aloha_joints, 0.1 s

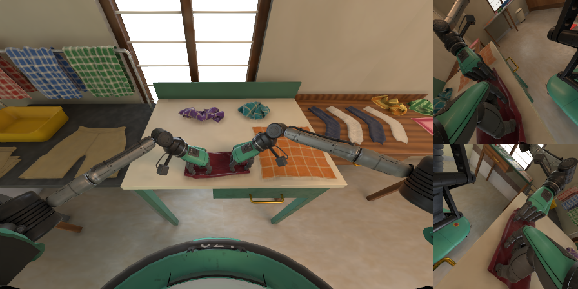R joints 57 48 -79 97 97 -56 -61, 403 -95 865, 1 0 -100, -12 99 0, 24, tips 15 20 124, 15 74 125, 6 44 74, -10 40 66, -22 39 60. L joints 33 41 -52 104 75 -65 -48, 384 66 868, 1 0 -100, 0 100 0, 24, tips 15 -19 124, 15 -74 125, 7 -43 74, -10 -41 66, -21 -39 60. Torso joints 340. Base. Head 0 48. Camera 96 0 1392, 64 0 -77, 0 -100 0
[0.581, 0.721, -0.905, 1.818, 1.315, -1.139, -0.838, 0.25, 0.015, -0.019, 0.124, 0.015, -0.074, 0.125, 0.007, -0.043, 0.074, -0.010, -0.041, 0.066, -0.021, -0.039, 0.060, 0.994, 0.841, -1.371, 1.693, 1.698, -0.970, -1.071, 0.25, 0.015, 0.020, 0.124, 0.015, 0.074, 0.125, 0.006, 0.044, 0.074, -0.010, 0.040, 0.066, -0.022, 0.039, 0.060, 0.340, 0.000, 0.000, 0.000, 0.001, 0.839]

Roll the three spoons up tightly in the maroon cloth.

[0.581, 0.721, -0.904, 1.817, 1.315, -1.139, -0.839, 0.21, 0.015, -0.024, 0.124, 0.015, -0.071, 0.125, 0.007, -0.043, 0.074, -0.010, -0.041, 0.065, -0.021, -0.039, 0.060, 0.993, 0.842, -1.372, 1.693, 1.697, -0.968, -1.071, 0.19, 0.015, 0.026, 0.124, 0.016, 0.068, 0.125, 0.006, 0.043, 0.074, -0.010, 0.040, 0.065, -0.021, 0.039, 0.059, 0.340, 0.000, 0.000, 0.000, 0.001, 0.839]
